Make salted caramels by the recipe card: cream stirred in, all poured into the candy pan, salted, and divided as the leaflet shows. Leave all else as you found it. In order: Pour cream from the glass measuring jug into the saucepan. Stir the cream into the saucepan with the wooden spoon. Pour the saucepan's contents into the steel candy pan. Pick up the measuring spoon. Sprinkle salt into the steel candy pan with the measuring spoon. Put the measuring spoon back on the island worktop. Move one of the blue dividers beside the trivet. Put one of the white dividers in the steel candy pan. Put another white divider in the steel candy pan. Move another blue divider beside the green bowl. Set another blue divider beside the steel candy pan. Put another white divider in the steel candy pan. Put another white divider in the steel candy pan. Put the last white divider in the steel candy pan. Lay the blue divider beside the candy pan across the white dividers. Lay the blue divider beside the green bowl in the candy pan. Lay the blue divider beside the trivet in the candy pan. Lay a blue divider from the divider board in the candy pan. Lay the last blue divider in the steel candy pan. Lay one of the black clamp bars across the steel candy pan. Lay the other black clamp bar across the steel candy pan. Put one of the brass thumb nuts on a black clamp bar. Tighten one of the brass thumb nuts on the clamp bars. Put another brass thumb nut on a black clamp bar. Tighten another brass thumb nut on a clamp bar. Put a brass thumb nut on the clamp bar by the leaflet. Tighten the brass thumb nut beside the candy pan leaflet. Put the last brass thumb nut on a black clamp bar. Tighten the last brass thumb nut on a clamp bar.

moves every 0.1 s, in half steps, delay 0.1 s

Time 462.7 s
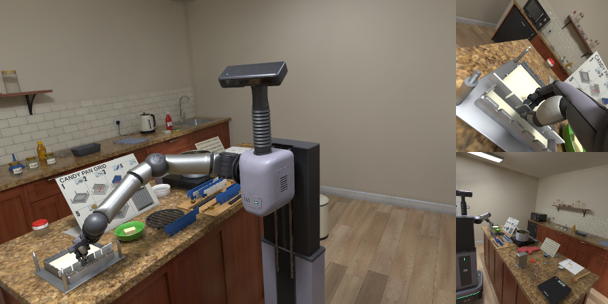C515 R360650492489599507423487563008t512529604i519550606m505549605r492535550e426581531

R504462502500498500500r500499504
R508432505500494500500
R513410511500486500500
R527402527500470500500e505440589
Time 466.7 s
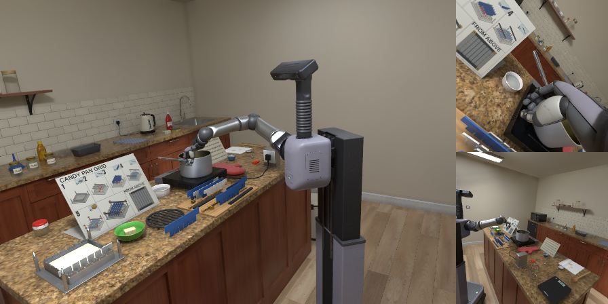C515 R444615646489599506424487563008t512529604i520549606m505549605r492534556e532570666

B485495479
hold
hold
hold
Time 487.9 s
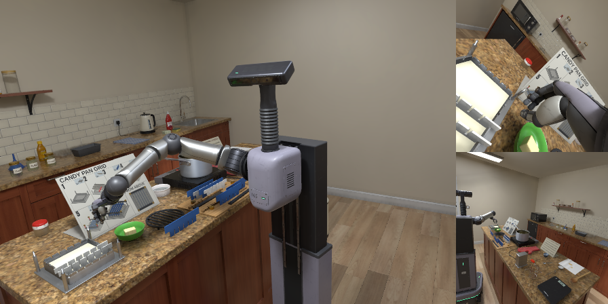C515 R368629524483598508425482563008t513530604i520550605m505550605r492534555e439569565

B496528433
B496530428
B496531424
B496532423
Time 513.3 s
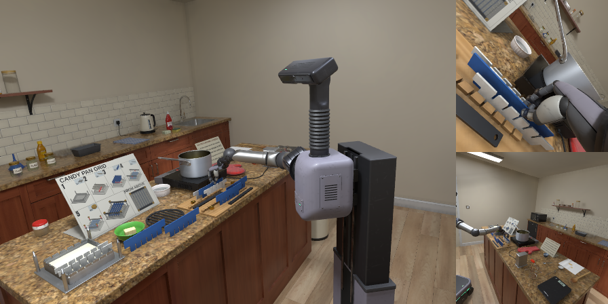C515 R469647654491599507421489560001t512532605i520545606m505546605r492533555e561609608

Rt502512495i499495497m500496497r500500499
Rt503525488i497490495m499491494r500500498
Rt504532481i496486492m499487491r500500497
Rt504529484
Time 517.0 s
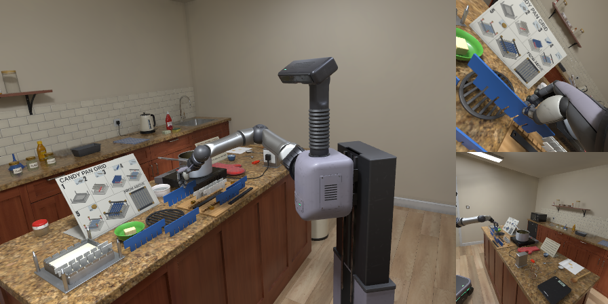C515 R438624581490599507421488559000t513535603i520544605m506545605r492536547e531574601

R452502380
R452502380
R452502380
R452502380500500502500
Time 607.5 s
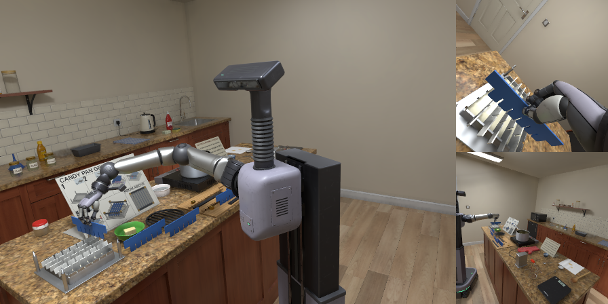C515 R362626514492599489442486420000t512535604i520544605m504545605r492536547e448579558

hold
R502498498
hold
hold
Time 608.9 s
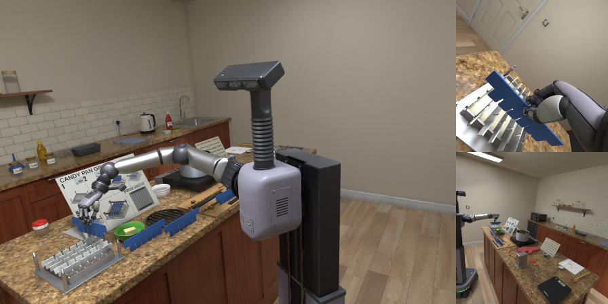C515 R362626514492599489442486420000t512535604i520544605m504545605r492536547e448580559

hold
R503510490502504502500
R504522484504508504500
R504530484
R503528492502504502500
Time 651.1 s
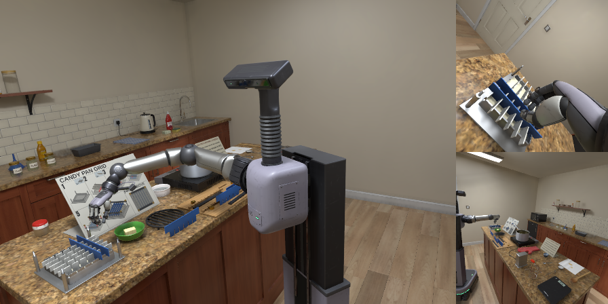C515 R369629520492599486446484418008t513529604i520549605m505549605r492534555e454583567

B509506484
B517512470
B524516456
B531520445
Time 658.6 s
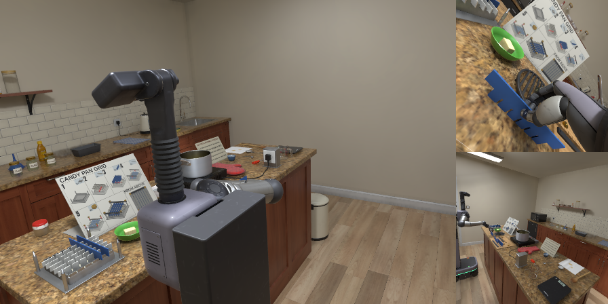C515 R436650557489599508421486559004t513531604i520547605m505547605r492534555e528606510

Rt500500501i500496500m500496500
Rt500506498i499498499m500498499
Rt502519492i498493496m500494496r500500498
Rt504530484i497488493m499489492
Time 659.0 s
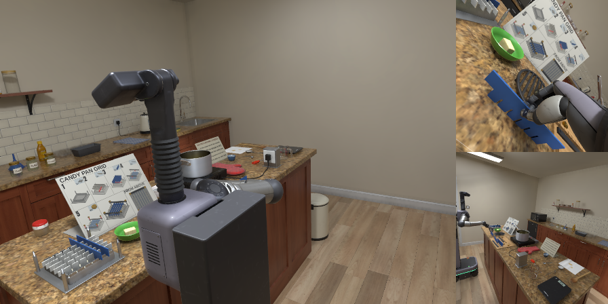C515 R436650557489599509421486559000t513531605i520544606m505544605r492534555e528606510

Rt504529483i496486492m499487491r500500497
Rt504529484i495485493m498486492
Ri493487494m497485491r500500498
R498496498r500500498
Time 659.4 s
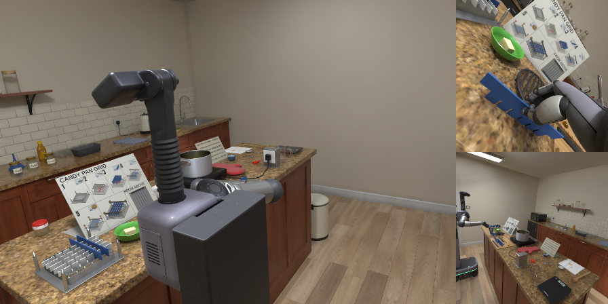C515 R436650557489599508421486559000t513534603i522542604m505545605r492534552e528606510

R500480498i495486493r500500498
R500458498
R498432498i495486493r500500498
R494414495500498500500
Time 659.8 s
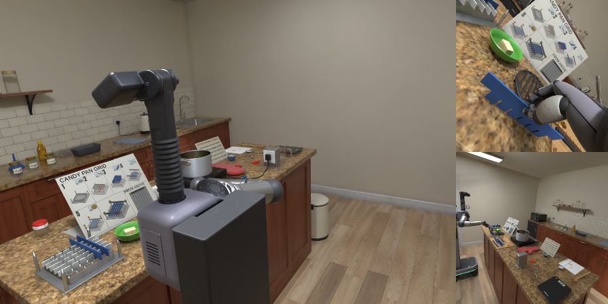C515 R436647557489599509421486559000t513534604i522542605m507545605r492534550e529606510

R474416481500486500500
R449430466500472500500t506528484r500501499
R423450452500460498500
R408466442500452498500
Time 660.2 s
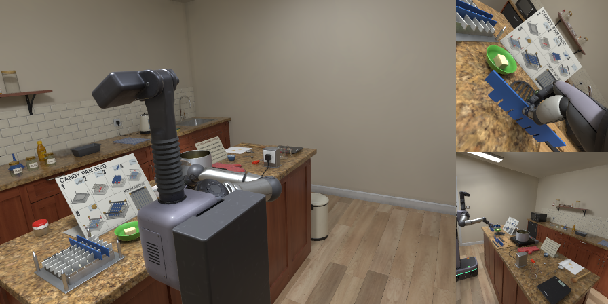C515 R433633554488599508416486553000t512534603i518544605m506544604r492534548e526604513

R400474435500446500500i498484492r499501499
R399474433500444500500
R399474433500444500500
R399474433500446500500
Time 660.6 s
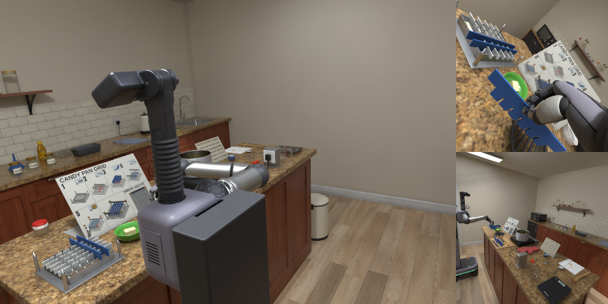C515 R416628543487599504404486524000t513534604i518544605m506544604r491535547e516594522

R399474433500446500500
R399474433500446500500
R399474433500444502500
R399476433500444502500
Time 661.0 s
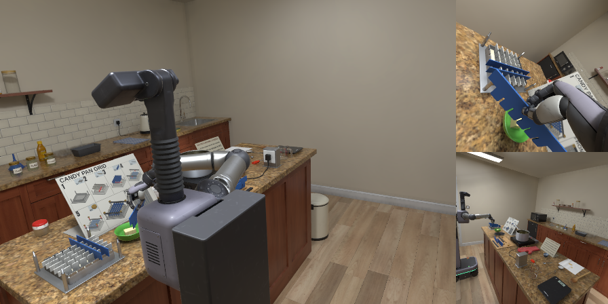C515 R397623531487599499401487490000t513534604i518544605m506544604r491535547e499581530

R399482433500444502500
R399490433500444500500e373490505
R397496431500444500500e370502496
R397500431500444500500e363516487
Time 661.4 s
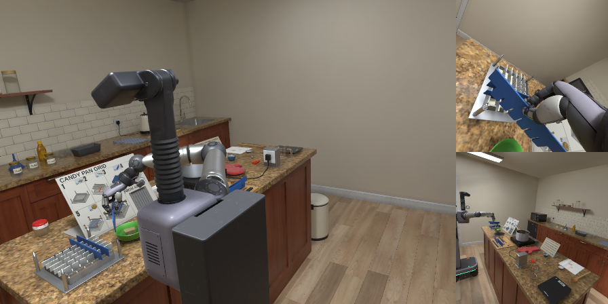C515 R379620520488599495411487457000t513534604i518544605m506544604r491535547e478574532

R399508431500446502500
R404520434500448502500
R421546445500458502500
R444566460500470502500
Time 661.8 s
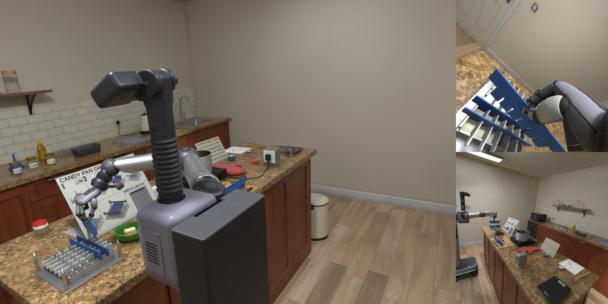C515 R361622508491599491431487429000t513534604i518544605m506543604r491535547e453578528

R468560477500482500500
R485536486
hold
R500502496502500502500
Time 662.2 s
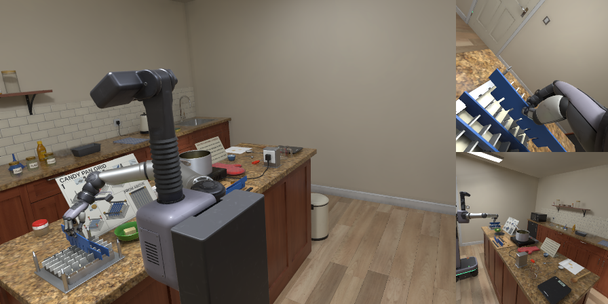C515 R353632502493599489442487420000t513534604i518544605m506543604r491535547e441584523

hold
hold
R500498498
hold
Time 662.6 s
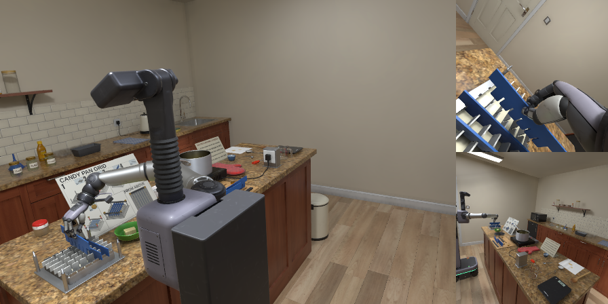C515 R353632502492599489442487419000t513534604i518544605m506543604r491535547e441584524

hold
Rt504528484m498486492r500501500
hold
R502496496
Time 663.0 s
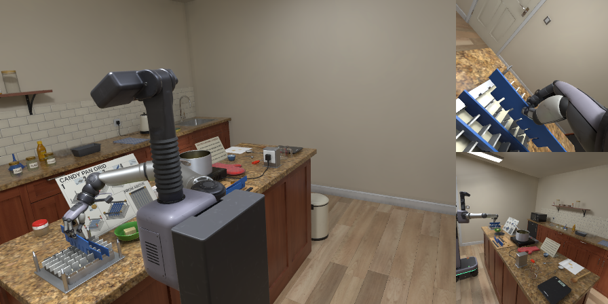C515 R353632502492599489442487420000t513534604i518544605m506543604r491536547e441584524

Ri498484492m499488493
R502496496
hold
Rt503528484i497486493m498486491
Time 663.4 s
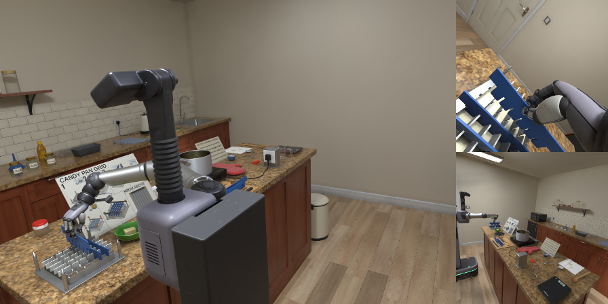C515 R353632502492599489442487420000t513534604i519544605m506543605r491536547e441584524

hold
hold
Ri497485492m499487492
hold
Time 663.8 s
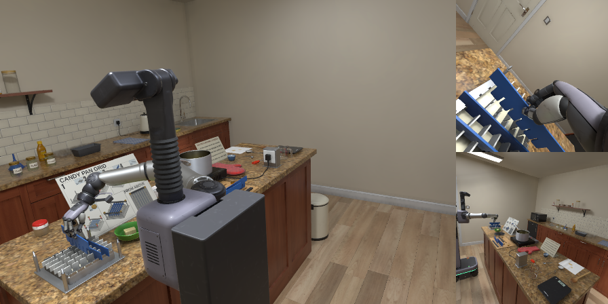C515 R353632502492599489442487420000t513534603i519544605m505543605r491536547e441584524

hold
hold
Ri496486493
hold
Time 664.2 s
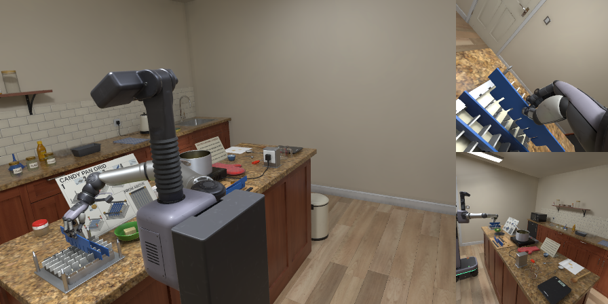C515 R353632502492599489442487420000t513534603i520544605m505543605r491536547e441584524

Ri496488494
R502498496500498500500t504528484i495491496m499485491
hold
R502500496498496500500
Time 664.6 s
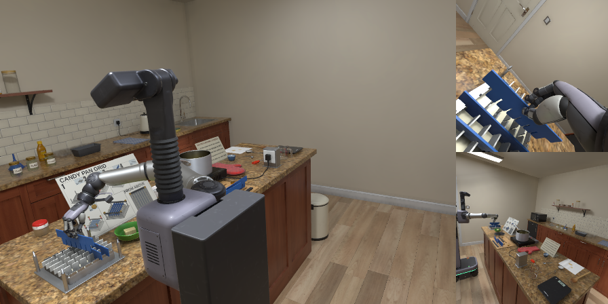C515 R353632502492599489442487419000t513534603i522543605m505544605r491536547e441584524

R502500496498494500500i495487494m500486491
R502502496498494500500
R502502496500494500500
R502502496500494500500
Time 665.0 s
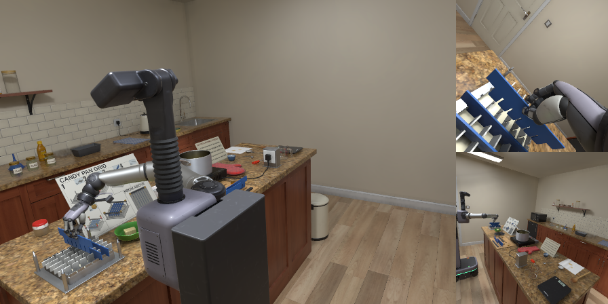C515 R353632502492599488445486418000t513535603i521544605m504544605r491536547e440585523

R502500496500494500500
R502500496498494500500
R503500494498494502500
R503502494
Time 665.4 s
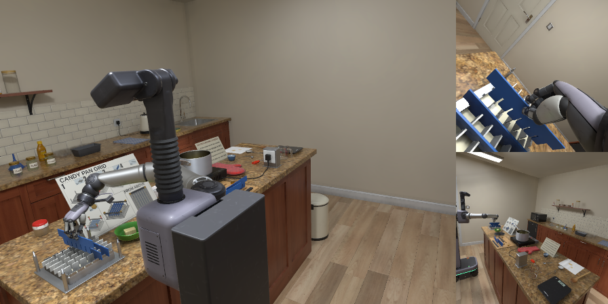C515 R354633502493599487448485416000t513535603i521544605m504544605r491536547e440585523

R500504496500498500500
R500508496t504527485i495486493m500487492
R500510496
R500510498
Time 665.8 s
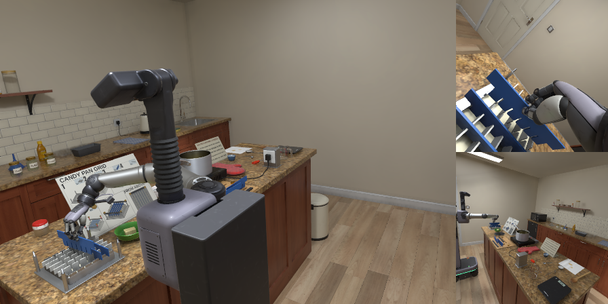C515 R354634501493599486450485415000t513535603i521544605m504544605r491536547e439586523

R500510498i496485493m498485491
R500510498
R502510496
R502508496i497483491m499486491
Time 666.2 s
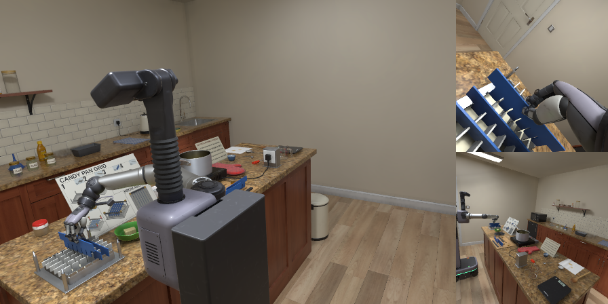C515 R354636501493599486450485415000t513535603i519544605m505544605r491536547e439587523

R502510498
R500510498
R500510498
R500510496m500487492
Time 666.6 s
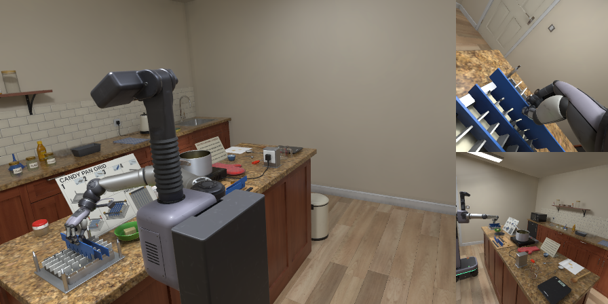C515 R354638501493599486450485415000t513535603i519544605m504543604r491536547e439588523

R500510496
R500508496
hold
hold
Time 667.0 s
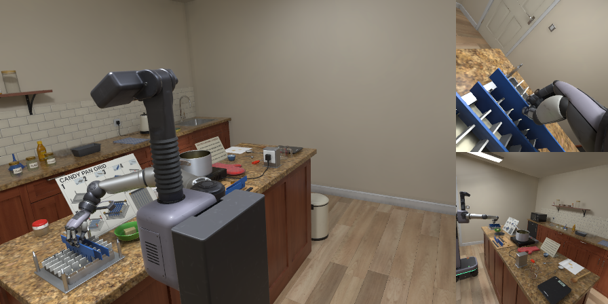C515 R354640501493599486450485415000t513535603i519544605m504543604r491536547e439589523

hold
hold
hold
hold
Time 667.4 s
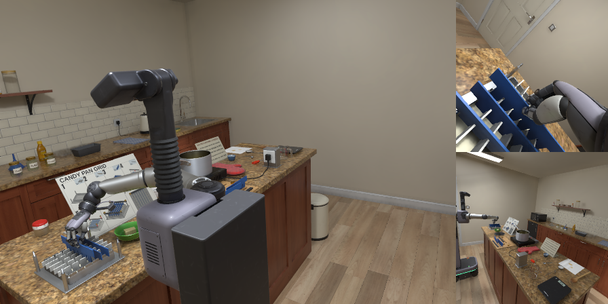C515 R354641501493599486450485415000t513535603i519544605m504543604r491536547e439589523

hold
hold
hold
hold
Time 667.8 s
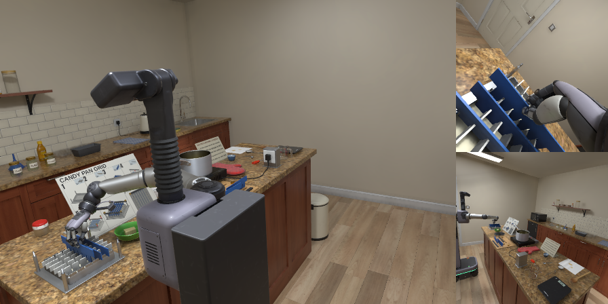C515 R354641501493599486450485415000t513535603i519544605m504543604r491536547e439589523

hold
hold
R502500498500500502500
R502500498498500504500
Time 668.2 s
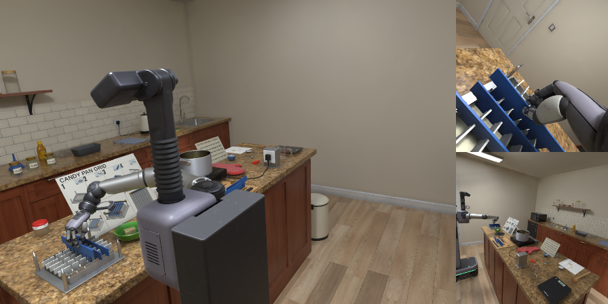C515 R354641501493599486450485415000t513535603i519544605m504543604r491536547e439589523

R500502498498500504500t503527486m500488493
R500502496500500504500
R503502494501500506500
R505502492503500508500t503527485m498486491
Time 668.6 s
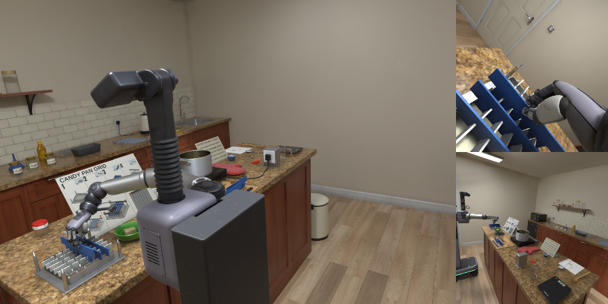C515 R354641501491598485450483415000t513534604i519544605m506544605r491536547e440590523

R505504494
R502506496
R500508498i497484492m499487492
R500508498
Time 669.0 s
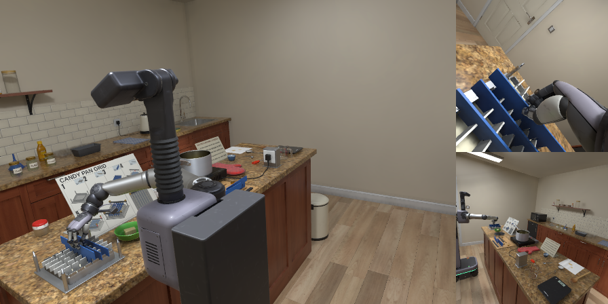C515 R354642501487598486451482415000t512534604i519544605m504543604r491536547e441590524

R500508498500500498500
R500506498498500496500
R498506500
R498506500498500496500
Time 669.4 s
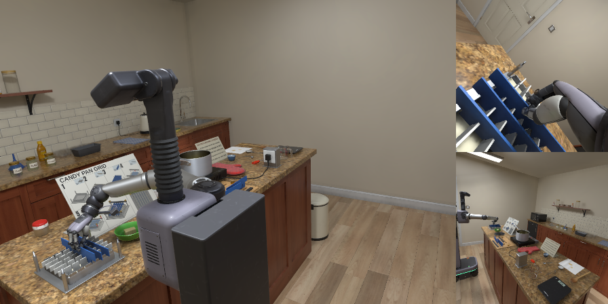C515 R354644501489598486450482415000t513534604i519544605m506543604r491536547e441591524

R498506498
R500508498
R500510498
R500510498
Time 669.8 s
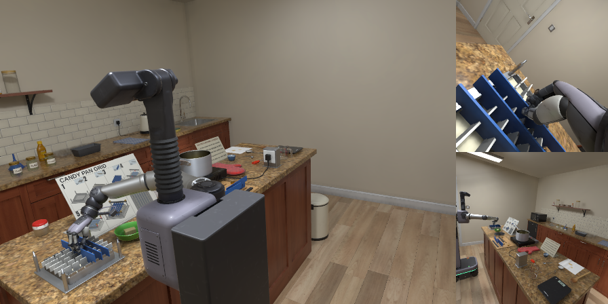C515 R354646501490598485450482415000t513534604i519544605m506543604r491536547e439592523

R500510496
R500508496
hold
hold
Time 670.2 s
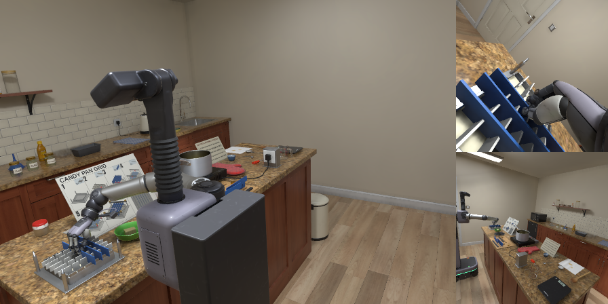C515 R354648501490598485450482415000t513534604i519544605m506543604r491536547e439593523

Rm498486491
hold
hold
Rm499487492
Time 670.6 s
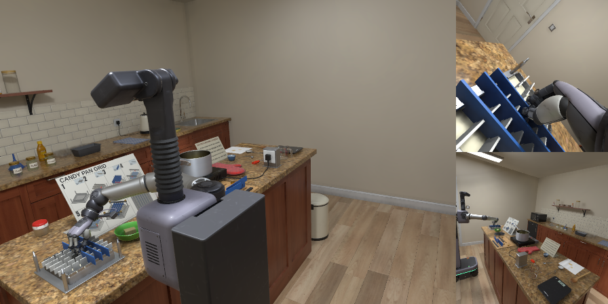C515 R354648501490598485450482415000t513534604i519544605m505543604r491536547e439593523

R500500498
hold
Rt503524488i497485493m499488493
Rt501512495i499493497m499494497
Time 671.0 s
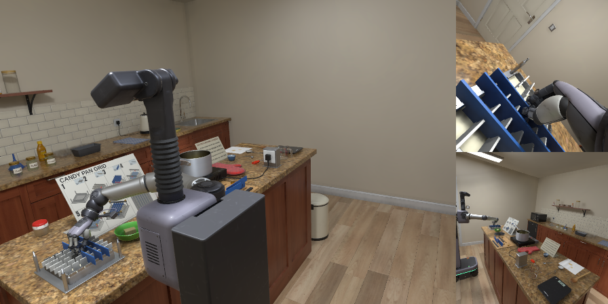C515 R354648501490598485450482415000t513534604i519544605m505543604r491536547e439593523

Rt500499500i499500500m499500500
Rt500498500i500502500m500502500
Rt500498500i500503500m501503500
Rt500498500i500503500
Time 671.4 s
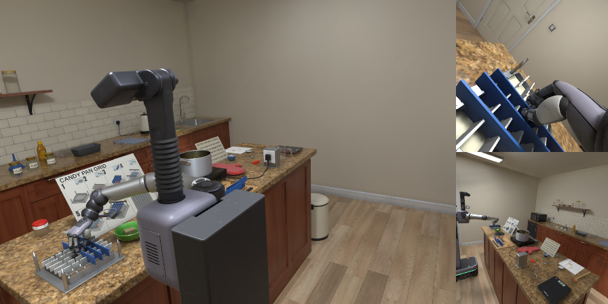C515 R354648501490598485450482415001t513532604i519546606m504545605r491536547e439593523

Rm500502500
hold
Rm500501500r500499501
R500492496i500501500m500502500r500499504
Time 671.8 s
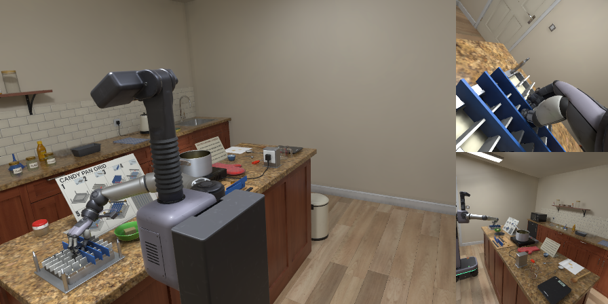C515 R354648501490598485450482415005t513530604i519548605m505547605r491536547e439593523

R500482496t500499500r500499504
R502460498i501501500r500499505e505486507
R502436498r501499504e507480507
R502418498t500499501r501499503e506468505
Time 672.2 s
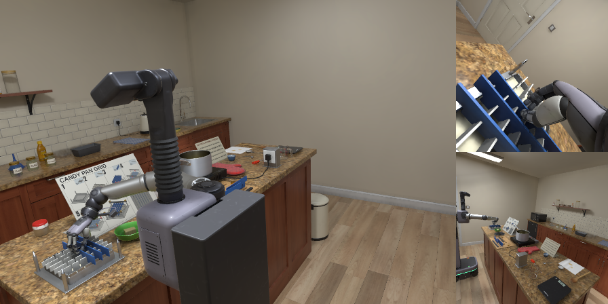C515 R354645501490598485450482415007t513530604i519549605m505549605r491535552e440592523

R500406498r500499502
R500426496
Rr500500501
hold
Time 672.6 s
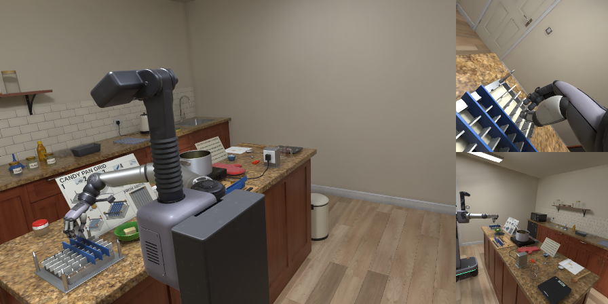C515 R354630501490598485450482415008t512529605i520550605m505549605r491534555e441586524

hold
R500498498
hold
hold
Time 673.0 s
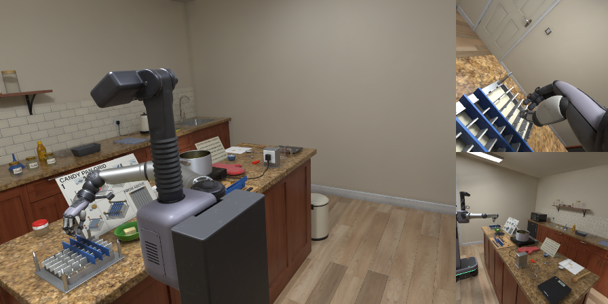C515 R354629501490598485450482415008t512529605i520550605m505549605r492534555e441585524

B501498497
B503492488
B505484476
B507475464
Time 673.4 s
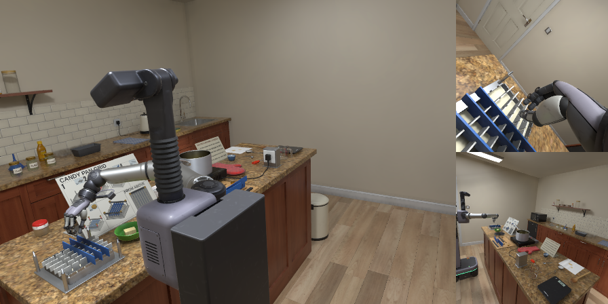C515 R355629503490599486449483416008t512529605i520550605m505549605r492534555e443585525

B509467453
B511460443
B513455435
B513451429
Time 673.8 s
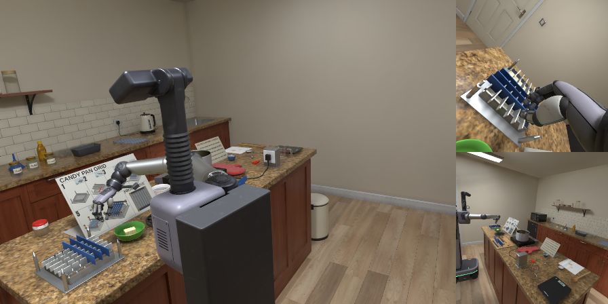C515 R373629532488598487438483424008t512529605i520550605m505549605r492534555e462585541

B513448426
B514447424
R502496496 B514447424
B513449426
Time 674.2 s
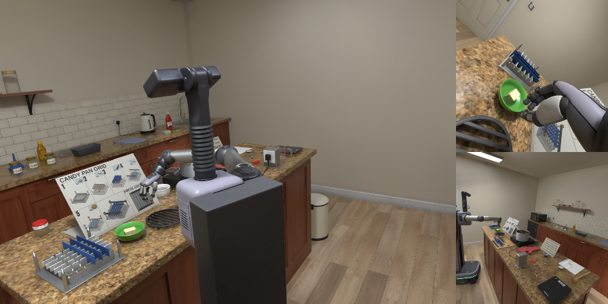C515 R409629571486598490422482439008t512529605i520550605m505549605r492534555e498585560

B512453431
B512458438
B510463446
B509470456
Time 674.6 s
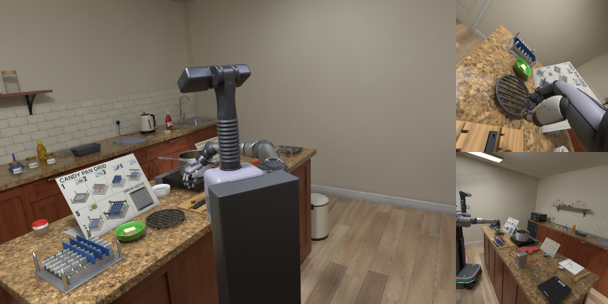C515 R450629600484598493412482457008t512529605i520550605m505549605r492534555e535585571

B507478468
B504487481
hold
hold
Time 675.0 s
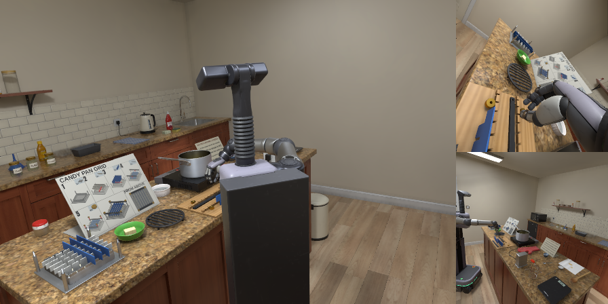C515 R472629611483598495408482466008t512529605i520550605m505549605r492534555e553585573

hold
hold
hold
hold
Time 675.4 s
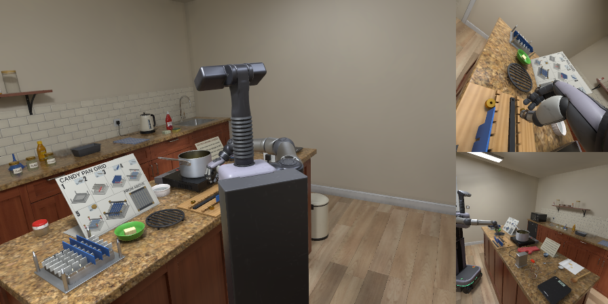C515 R471629611483598495408483466008t512529605i520550605m505549605r492534555e553585573

hold
hold
R521502526500522500500t500499500i500501500m500502501
R548508557500544498500t500497500i500503500m500503501
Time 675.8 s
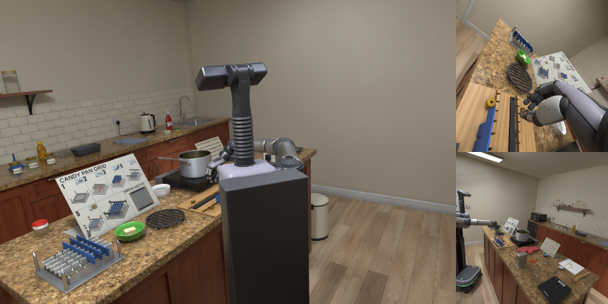C515 R472629611483598495408482466008t512529605i520550605m505549605r492534555e553585573

R566510579500558498500m500503500
R570512584500562498500
R568512584500564498500
R566512583500564498500
